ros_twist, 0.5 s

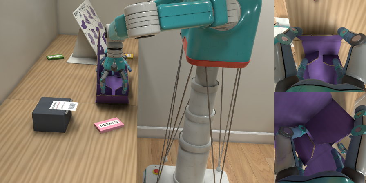R 437 -43 842, -9 76 -64, -5 64 77, 74, tips 0 -39 122, 84 0 117, 0 48 123, -72 0 123. L 400 233 888, -1 10 -99, 64 77 8, 95, tips 0 54 124, 55 0 123, 0 -55 123, -54 0 123. Base. Camera 282 1343 1433, 2 -89 -45, -100 -5 6

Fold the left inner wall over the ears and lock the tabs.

right_twist: {linear: {x: 0.000, y: 0.000, z: 0.000}, angular: {x: 0.00, y: 0.00, z: 0.00}}
right_gripper: {position: 0.087}
right_thumb: {thumb_x: 0.000, thumb_y: 0.000, thumb_z: 0.000}
right_index: {index_x: 0.000, index_y: 0.000, index_z: 0.000}
right_middle: {middle_x: 0.000, middle_y: 0.000, middle_z: 0.000}
right_ring: {ring_x: 0.000, ring_y: 0.000, ring_z: 0.000}
left_twist: {linear: {x: -0.002, y: -0.003, z: -0.032}, angular: {x: 0.00, y: 0.00, z: 0.03}}
left_gripper: {position: 0.096}
left_thumb: {thumb_x: 0.000, thumb_y: 0.000, thumb_z: 0.000}
left_index: {index_x: 0.000, index_y: 0.000, index_z: 0.000}
left_middle: {middle_x: 0.000, middle_y: 0.000, middle_z: 0.000}
left_ring: {ring_x: 0.000, ring_y: 0.000, ring_z: 0.000}
cmd_vel: {linear: {x: 0.000, y: 0.000}, angular: {z: 0.000}}
